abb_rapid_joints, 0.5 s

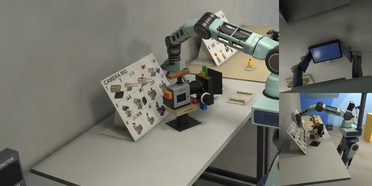R joints 6 69 -31 56 33 63 55, 647 -229 17, 0 0 -100, 100 -1 0, 103. Torso joints 416. Base. Camera -388 1579 870, 54 -76 -38, -83 -54 -10
MoveAbsJ [6.2,69.0,-31.4,56.1,32.9,62.5,55.4], vmax, fine, tool0;
g_MoveTo 103.1;
Set_torso [416.4];
Set_base [0.0,0.0,0.0];

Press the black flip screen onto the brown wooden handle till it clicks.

MoveAbsJ [6.2,66.1,-32.3,57.5,34.3,64.6,54.3], vmax, fine, tool0;
g_MoveTo 91.9;
Set_torso [417.4];
Set_base [0.0,0.1,0.0];
